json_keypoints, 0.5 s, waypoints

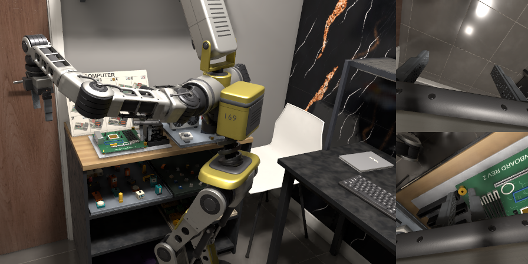R 389 -52 63, 0 0 -100, 77 64 0, 23. L 433 443 332, 0 0 -100, -92 39 0, 110. Base. Camera -513 1184 798, 42 -81 -41, -87 -49 7
{"right": {"points": [388.6, -52.0, 182.7, 372.4, -65.8, 62.7, 405.2, -38.2, 62.8]}, "left": {"points": [432.7, 443.7, 452.3, 372.9, 468.7, 332.2, 492.7, 418.2, 332.5]}, "base": [0.0, 0.0, 0.000]}

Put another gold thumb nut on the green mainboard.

{"right": {"points": [388.5, -52.1, 189.4, 372.1, -66.0, 69.4, 404.9, -38.3, 69.4]}, "base": [0.0, 0.0, -0.004]}
